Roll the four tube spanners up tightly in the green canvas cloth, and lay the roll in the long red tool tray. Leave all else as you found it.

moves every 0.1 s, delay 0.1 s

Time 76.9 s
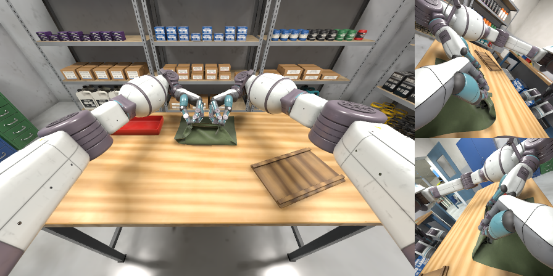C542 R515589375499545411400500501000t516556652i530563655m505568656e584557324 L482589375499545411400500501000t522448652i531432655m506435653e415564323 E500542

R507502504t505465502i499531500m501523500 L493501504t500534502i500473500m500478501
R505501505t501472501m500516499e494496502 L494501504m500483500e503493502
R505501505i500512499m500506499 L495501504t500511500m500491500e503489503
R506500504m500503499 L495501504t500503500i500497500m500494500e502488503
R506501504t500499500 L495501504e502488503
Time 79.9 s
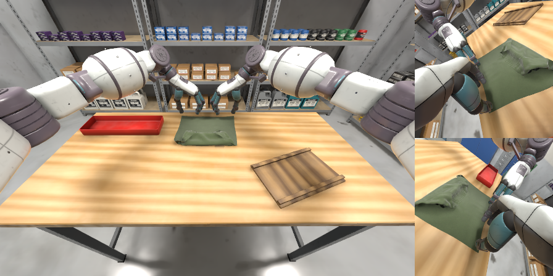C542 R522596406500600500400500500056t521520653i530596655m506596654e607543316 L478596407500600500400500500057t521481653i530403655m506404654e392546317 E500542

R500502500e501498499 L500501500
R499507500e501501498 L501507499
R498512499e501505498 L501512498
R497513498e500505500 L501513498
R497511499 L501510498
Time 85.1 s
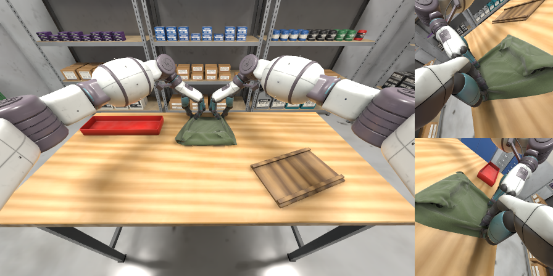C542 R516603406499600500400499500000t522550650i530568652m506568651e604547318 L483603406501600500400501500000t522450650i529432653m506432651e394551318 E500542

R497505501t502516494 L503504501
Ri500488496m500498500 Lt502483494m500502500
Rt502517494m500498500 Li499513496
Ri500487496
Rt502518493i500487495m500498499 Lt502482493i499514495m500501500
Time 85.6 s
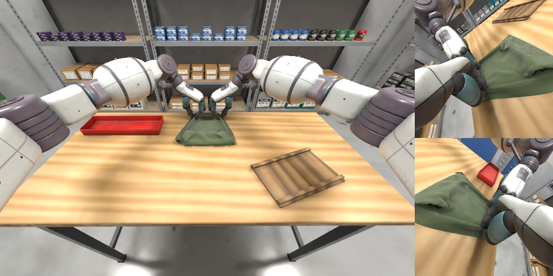C542 R516603406499600500400499500000t522550651i529567653m506566652e604547318 L484603406501600500400501500000t522450651i530432653m506435651e395551318 E500542

Ri500486495m500497499 Lm500502500
R500505500t502519493 L500504501i500514495
R500498497 L500497498t502481493
R501488494500500499500 L499488495t502480493
R501480493i499485494m500497499 L499479493i499515494m501502500
R501476492t503519493 L499476492
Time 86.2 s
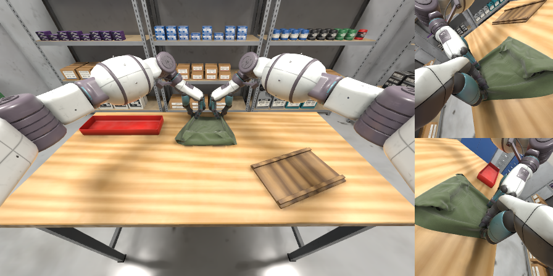C542 R516600404500600500400500500000t521551651i531567654m506565651e605545317 L483600404500600500400500500000t521449651i531432654m506435652e394550317 E500542

R500485494e503489500 L500485494500500501500t503481493i498517494m500503499
Re501494500 Lt503481492i498517493m500504498
R500501501t503519492i498484494 L500501501
Lt503480492i498517493
hold
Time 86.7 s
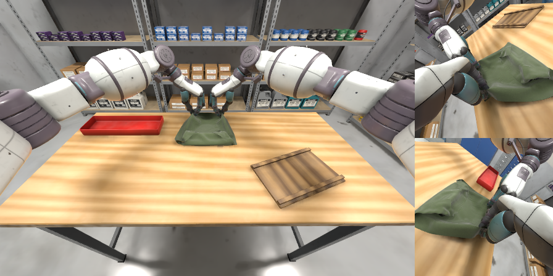C542 R516595403500600500400500500000t521551651i530567654m506565652e607542316 L483595402499600500400499500000t521449651i531432655m506436652e392547316 E500542

Rt503520492m501496499
R500500500 Li500518493
Ri499483493
hold
Lt503479492
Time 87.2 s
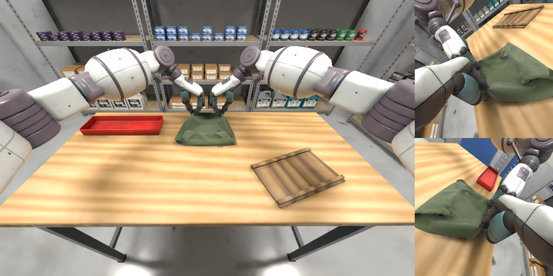C542 R516595403500600500400500500000t521551652i529567654m506564652e607542316 L483595403500600500400500500000t521449652i531432655m506436652e392547316 E500542

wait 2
R500491491505500500500 L497491491505500500500m500505498e483495491
R501481481511500500500 L495482481511500500500e467491482
R501473472516500500500 L494474473516500500500e459489476
R500471468518500500500 L497472469518500499500i497518492e459488474
R500475468519500500500 L498476468519500499500
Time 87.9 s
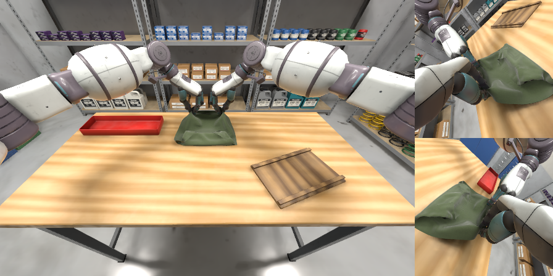C542 R516589397500599514400500501000t520551651i529567654m506564652e617538311 L482589397499599514400499500000t521448652i532432655m506436652e381544310 E500542

R501480469519500500500 L499480468519500500500
R501485468519499500500 L500484468519501500500m501505498
R500488466519499500500e531493472 L500488466518501499500
R500493465518500501500e529495472 L500493465518500499500
R500496465518500501500 L499497465519500500500
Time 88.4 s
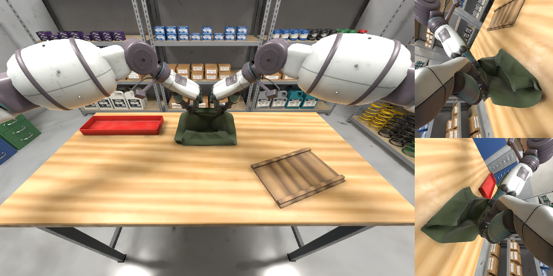C542 R516578381501588548400501501000t520551651i529567654m506564652e635533296 L481578381500588547400499500000t519448652i528432655m506435653e363541296 E500542

R500501465519500500500 L500501466519501500500
R500505466519499500500 L500505467519501500500
R500509467519499500500 L500509467519500500500e481515475
R500513467518500500500 L500513467518500500500
R500515471517500500500 L500515471517501500500
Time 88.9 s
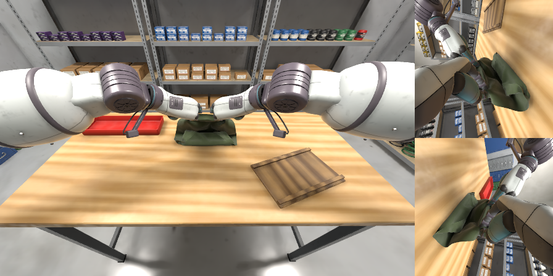C542 R516577364500566575400500500000t520551651i529568654m506564652e647538284 L481578365500566575400500500000t519448652i528432655m506435653e351546282 E500542

R500516477515500500500 L500516477515501500500
R500514484512500499500 L500514484512500500500
R500511489509500499500 L500511489508500500500
R500506494 L500506494504500500500
hold
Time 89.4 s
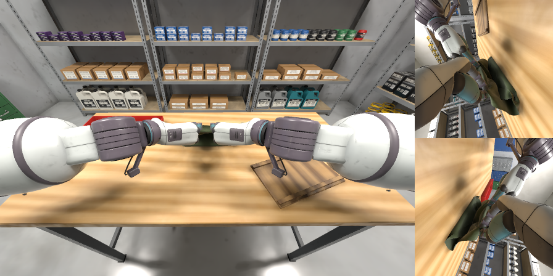C542 R516583354501546589400500500000t520551651i529568655m506564652e651552276 L481584354500547588400500500000t519448652i528432655m506435653e346557273 E500542

hold
L500500501
hold
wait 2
R501500500
hold
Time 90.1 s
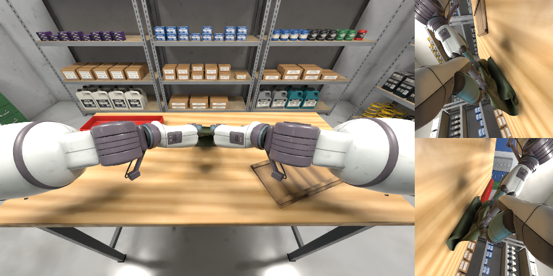C542 R516584353501546589400500500000t520551651i529568655m506564652e651553276 L481584354500546589400500500000t519448652i528432655m506435653e346558273 E500542

hold
hold
R502501499t503515494i501488495m500500499 L498501499t504485494i501514494m500501499
R504501497t502492501i501509501m499517503 L495501498t502509501i501492500m500483503
R506501496t501464503i501531501m499532503 L494501497t502536503i501470501m500468503
R506501497t501460503i500538500m500535502 L494501496t501546502i500464500m500465501
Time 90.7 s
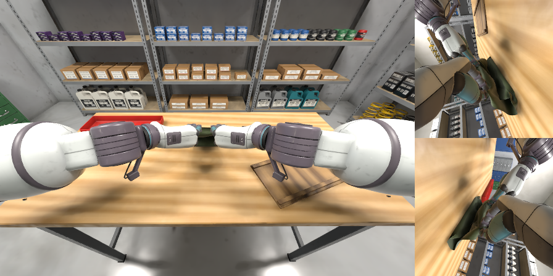C542 R517584352500546589400500500000t521551651i530569655m506568653e652553275 L480585353500546589400500500000t520448651i530431655m506432653e346558272 E500542

R506502498t500463501i500529500 L494502497t500538501i500471500m500476500
R506502498t500482499i500517499m500517499e506497493 L494502498t500518499i500483499m500483499
R506501497e505496493 L494501498t500506499i500492499
R506500497i500503499e505497493 L495500497
R505500497e504498494 L495500497
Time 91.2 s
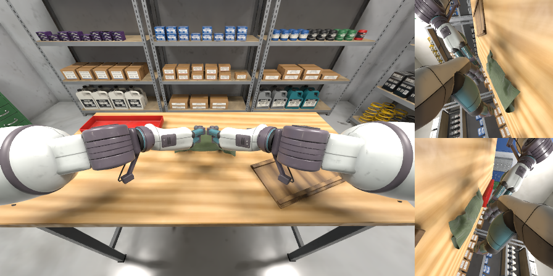C542 R520585351500546589400500500079t521508654i530608655m506606655e654552271 L477585352500546589400500500079t521493654i530393655m506394655e343557268 E500542

R505500498500501501500e504499494 L495500497500499500500
R505499500498504503500 L494499499498496498500
R505498501495507504500 L495498501496493495500
R506497502493510506500 L495497503493490493500
R507496503492513508500 L494496504492487492500
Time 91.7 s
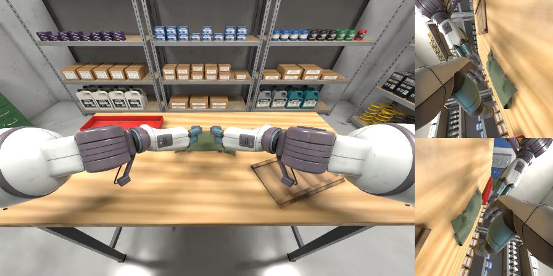C542 R523585350503548587400497506083t521506653i530609654m506610654e655552269 L474585351497548588400503495083t521494653i530390654m506390655e342557266 E500542

R507496504492514509500 L493495505492486492500e504501508
R507495505492514508500 L493496504491486492500
R506496505492514508500 L494496505491486492500
R504497505491515509500 L495497505491485491500
R502499506491515509500 L497499506492485491500
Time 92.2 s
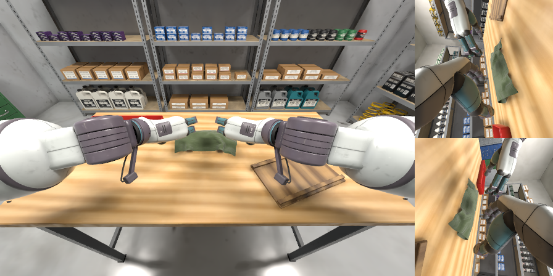C542 R527583352515562577406485531083t522506653i530609654m506610654e653553272 L470583353485563576406515470083t521494653i530390654m506390655e344558270 E500542

R500500507491514508500e489501516 L499499507492486492500
R499501508492514508500e488501517 L501500508492486492500
R498501508492514508500 L501500508491486492500
R498501508491514508500 L501501508491486492500
R498500509491514509500 L501500508492486492500
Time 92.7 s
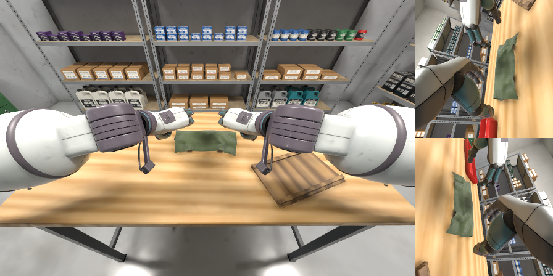C542 R528584355522576560421478557083t522506653i530609654m506610654e648555280 L469584355478577560421522443083t521494653i530390654m506390655e350562278 E500542

R499500509492514509500 L501501508492486491500e512503514
R499501508492514508500 L501501508492486491500e512501514
R499500508492514508500 L500500509492486492500
R499502508491514508500 L500501508491486492500
R499501509491514508500 L500501508491486492500
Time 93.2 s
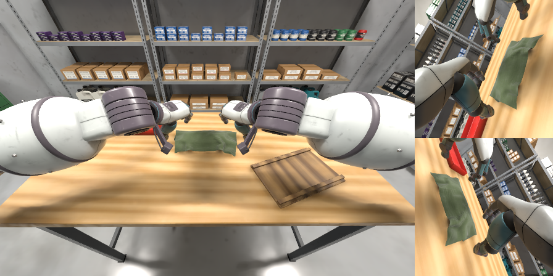C542 R527584358522588542442478578083t522506653i530609654m506610654e641557288 L469585359478588542442522422083t521494653i530390654m506390655e356563285 E500542

R499501508492514508500 L500501508491486491500
R499502508492514508500e490502510 L500501508492486491500
R499503508492514509500e490502509 L500502508492486492500
R498504507491514509500e490504509 L502504507492486492500
R498507506491514508500e489507509 L503508507491486492500
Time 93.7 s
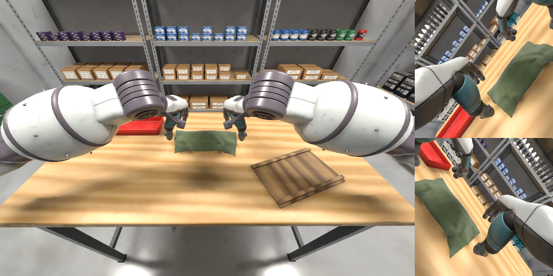C542 R526586362516596522468484593083t522506653i530609654m506610654e636559293 L470586362485596522467516407083t521494653i530390654m506390655e362566291 E500542

R497508506492514508500e490507508 L503509506492486492500
R496509505493513507500 L503509505493488493500
R498508504494511506500 L502508504494489494500
R497506503495508505500 L503506503494491495500
R498505503496507504500 L502505503496493496500
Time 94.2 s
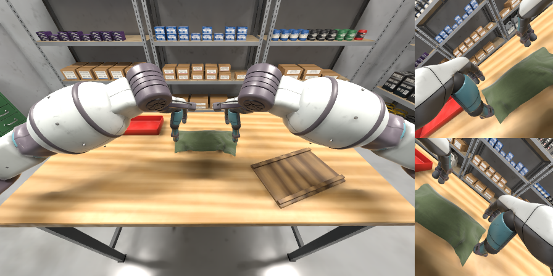C542 R524590364505600505492495600083t522506653i530609654m506610654e630563297 L472590364495600505492504400083t521494653i530390654m506390655e368570295 E500542

R499504502497505503500 L501504502497495497500
R499503501498503502500
L501500500500499499500
L501500500
L500500500500500500500
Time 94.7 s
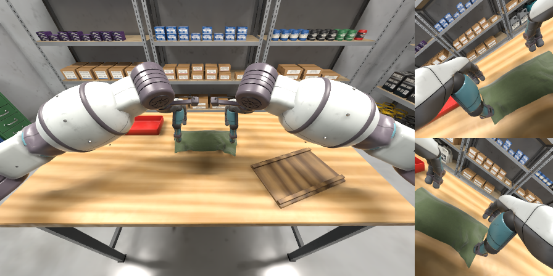C542 R523592365500600500501500600083t522506653i530609654m506610654e629565298 L472592365500600500500500400083t521494653i530390654m506390655e370572296 E500542

R500501500t500498500i500502500m500501500 L500502500
R500508501m500502500 L500509501t500502500i500498500m500498500
R500515502i500502500 L499516502
R500520502 L499520502e497506495
R500519502 L499520502e497505495
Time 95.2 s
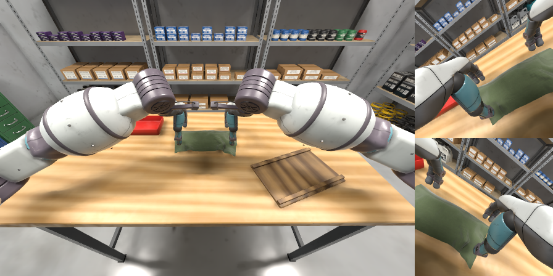C542 R523595365500600500501500600086t521505653i530611654m506611654e629566297 L472595365500600500500500400086t521495653i530389654m506389655e370574295 E500542

R500515501 L500516501
R500511500 L499512500
hold
L500502500
hold
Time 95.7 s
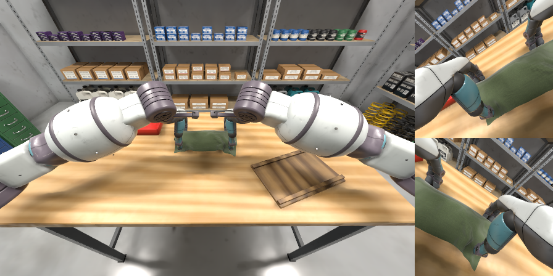C542 R523602365500600500500500600087t521504653i530611654m506612654e629570296 L472603366500600500500500400087t521496653i530389654m506388655e369576293 E500542

R500500500
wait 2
R500501500 L500501500
R500503500 L500502500
R500504500 L500504500
R500504500
L500504500
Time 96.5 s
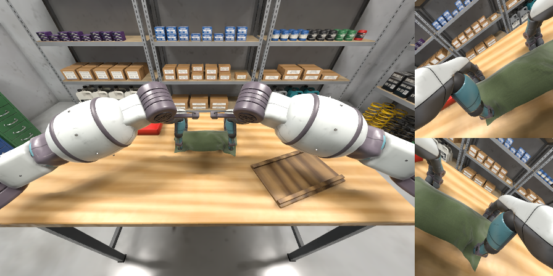C542 R523603366500600500500500600086t521505653i530611654m506612654e629570296 L472603366500600500500500400087t521496653i530389654m506388654e369576293 E500542

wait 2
Rt500503499i500495500m500496500 Lt500496500i500505500m500504500
R500504500500500500500t500506499i500492500m500493500 Lt500492500i500508500m500507500
Rt500509500i500489500m500489500 Lt500489500i500511500m500511500
Rt500512500i500489500m500488500 Lt500487500i500511500m500512500
Rt500513500i500489500m500488500 Lt501488500i500511500m500512500
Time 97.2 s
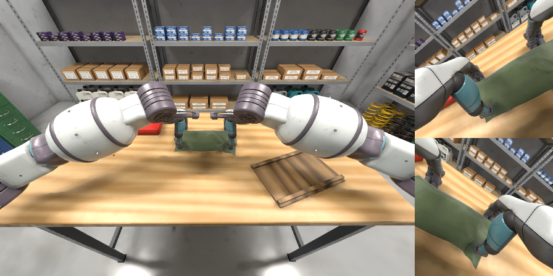C542 R523603366500600501500499600074t521509653i530602654m506604654e629570296 L472603366500600500500500400073t521490653i530398654m506396654e369576293 E500542

Rt500512500i500489500m500489500 Lt501488500i500511500m500511500
Rt500511500i500488500m500489500 L500503501t501489500i500512500m500511500
Rt500510500i500488500m500489500 Lt500490500i500512500m500511500
Rt500510500i500490500m500489500 L500504501t500490500i500511500m500511500
Rt500510500i500495500m500496500 Lt500490500i500505500m500505500
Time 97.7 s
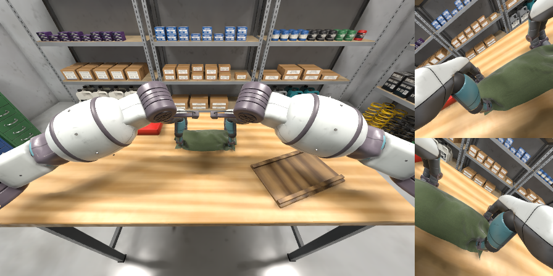C542 R523602366500600500500500600043t521523653i530586655m506586654e629570296 L472603366500600500500500400043t521477653i530414655m506413654e369576293 E500542

Rt500510500i500496500m500496500 Lt500489500i500504500m500504500
Rt501503500i500497500m500499500 Lt501496499i500504499
Rt502512498i499490498m500494499 Lt502487497i500511497m500506498
Rt502522494i499483495m500491497 Lt502478494i499517495m500510497
R500504501t503525493i499483494m500490497 Lt502476493i499516495m500509497
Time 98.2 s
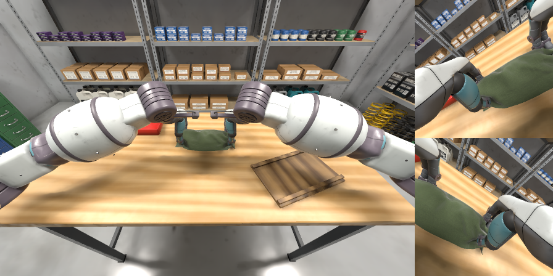C542 R523603366500600500500500600025t521532653i530576654m506579654e629570296 L472603366500600499500499400022t522466652i530425653m506421653e369576293 E500542

Rt502518495i500488496m500492498 Lt502484495m500507498
Rt501505499i500496500m500496500 Lt501495499i500504500m500503500
R500502500t500499501i500499501m500499501 L500502499t500501501i500502501m500501501
R500503500t500497502i500500501m500500502 L500503500t500504502i500501501m500499502
Rt500496502i500500501 Lt500504502i500500501m500500502
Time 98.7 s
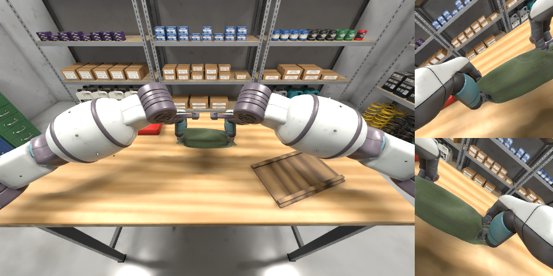C542 R523603366500600500500500600002t522546650i529567652m506570652e629570296 L472603366500600500500500400002t522453649i529433652m506429652e369577293 E500542

R500504500t499495502i500501501 L500504500t500504502
Ri500501501m500500501 Lt500505502i501498501
Rt499494502 Lt500505502
Ri500502502 Lt500506502i500498502
Rt499494502
hold
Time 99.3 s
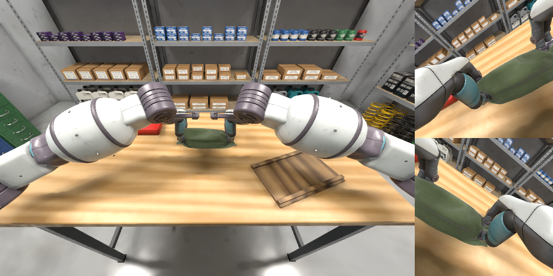C542 R523603366500600501501499600005t522543651i529567653m506570654e629570296 L472603366500600500500500400005t522457651i530432653m506429654e369577293 E500542

Ri501501501m500499501 Lm500501500
Li500499500
hold
Rt500503500i500497499m500497499 Lt500497500i500503499m500502500
R500505500t501513497i499491497m500494498 L499504500t501488497i500509497m500505499
R500504500t502523492i499484493m501491496 Lt502478493i500515494m500508497
R500503501t503525491i499484493m501491496 L500503501t502476491i500516493m500509496
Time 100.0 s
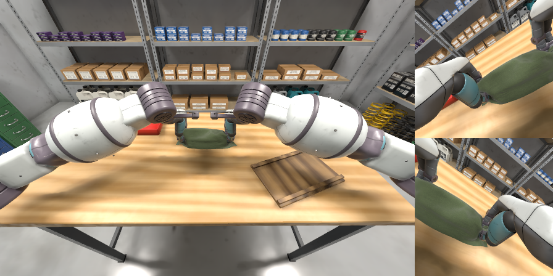C542 R523603366500600500500500600000t522544652i530565654m506565653e629570296 L472603366500600500500500400000t522455651i530435653m506433653e369577293 E500542

Ri499483493
Rt503524491 Li498517493m501505498
Rt503525491i500482493m500494498 Lt503478491
Rt504525490i501481492 Lm501505498
Rt504526490m500493498 Lt504477491i500518492
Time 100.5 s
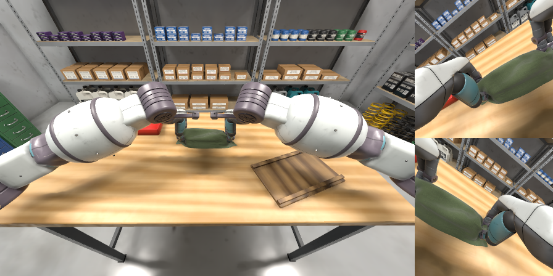C542 R523603366500600501500499600000t521545652i528565654m506562652e629570296 L472603366500600500500500400000t520453651i528435654m506437652e369577293 E500542

Ri500480492 Lm500506498
Rt503527490
Rm501494497 Li501519493
Rt504527490i496481492m501494497 Lt505476491
Rm501493497
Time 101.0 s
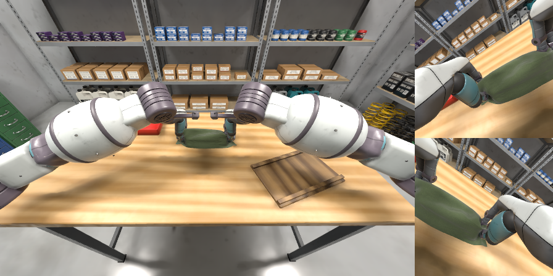C542 R523603366500600501501499600000t521547652i534562654m506560653e629570296 L472603366500600500500500400000t521454651i532437654m506438652e369577293 E500542

Lt504475490m501506497
Rt505527489i500478490m501492496 Lm501507497
hold
Rt505528489 Lm500507497
Rt505528489
R500502500 L500501500
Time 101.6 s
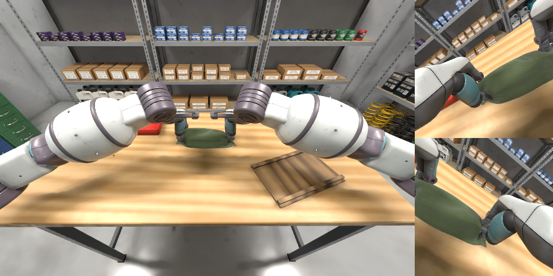C542 R523602366500600501501499600000t520546652i529564655m507560653e629570296 L472603366500600500500500400000t521453651i535439654m507438653e369577293 E500542

R499499500 L499498500
R499495500 L499495501
R499492500 L500492500
R499490500 L501490500
R499489500 L501489500
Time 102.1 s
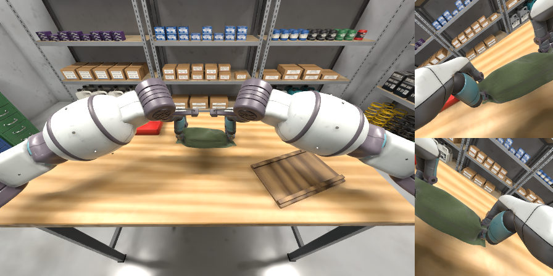C542 R523600365500600500500500600000t520546652i529564655m507560653e629569296 L472601366500600500500500400000t521453651i535438654m506438653e369576293 E500542

R499487500 L501488500
R499486500 L501486500
R499485500 L501485500t504475491
R499484500 L501484500
R500486500 L501486500i493517492
